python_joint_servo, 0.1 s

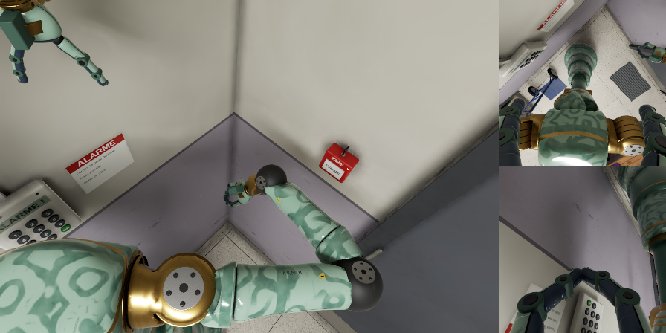R joints 100 95 -111 128 -73 57 12, 273 -235 1308, 16 53 -83, -95 -14 -28, 0, tips 0 -5 96, 0 3 97. L joints 159 6 -108 61 -25 115 -30, 248 -13 1709, 0 0 -100, 0 -100 0, 83, tips 0 50 96, 0 -49 97. Torso joints 736. Camera -66 -221 1989, 54 -10 -84, -5 -100 8
right.servo_j([1.738, 1.664, -1.939, 2.241, -1.274, 0.986, 0.203])
right.gripper.move(0.000)
right.move_thumb(0.000, -0.005, 0.096)
right.move_index(0.000, 0.003, 0.097)
left.servo_j([2.772, 0.102, -1.885, 1.068, -0.428, 2.011, -0.530])
left.gripper.move(0.083)
left.move_thumb(0.000, 0.050, 0.096)
left.move_index(0.000, -0.049, 0.097)
torso.move(0.736)

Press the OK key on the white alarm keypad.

right.servo_j([1.665, 1.587, -1.994, 2.282, -1.185, 0.809, 0.207])
right.move_thumb(0.000, -0.002, 0.094)
right.move_index(0.000, -0.003, 0.094)
